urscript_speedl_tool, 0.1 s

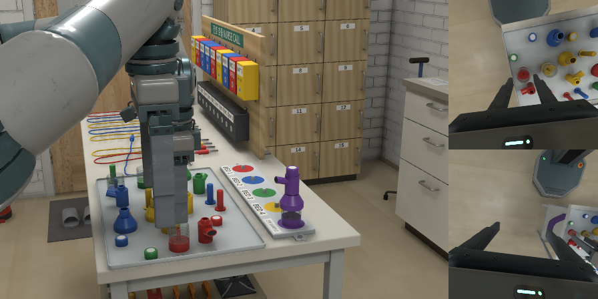R -91 291 693, 0 100 0, -23 0 97, 128. L -95 452 1008, 0 100 0, -23 -1 97, 56. Base. Camera 540, 0 31 95, 100 1 0

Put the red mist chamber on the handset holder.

speedl(in_tool([0.000, 0.000, 0.000, 0.00, 0.00, 0.00]), a=5) # right
rq_move(0) # right
speedl(in_tool([0.000, 0.000, 0.000, 0.00, 0.00, 0.00]), a=5) # left
rq_move(143) # left
set_base([0.000, 0.000, 0.00])
